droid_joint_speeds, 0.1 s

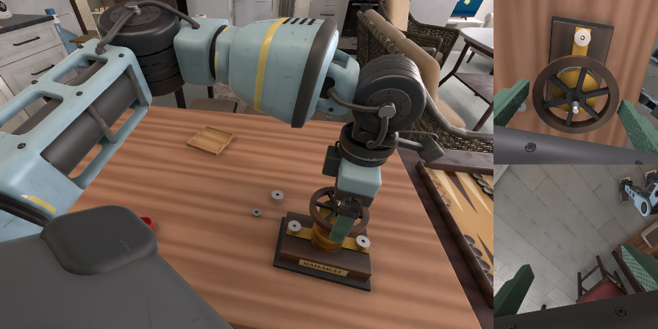R joints 137 35 55 132 63 98 7, 14 -527 1052, 0 0 -100, 0 100 0, 110. L joints 135 27 -100 102 -77 84 3, 490 92 958, 1 -1 -100, -94 -34 -1, 110. Torso joints 379. Base. Head 40 42. Camera 189 53 1288, 57 47 -67, 64 -77 0

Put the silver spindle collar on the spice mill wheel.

[0.00, 0.00, 0.00, 0.00, 0.00, 0.00, 0.00, 0.00, 0.07, 0.00, 0.06, -0.02, 0.08, 0.08, -0.02, 0.00, 0.000, 0.000, 0.000, 0.00, 0.00, 0.00]
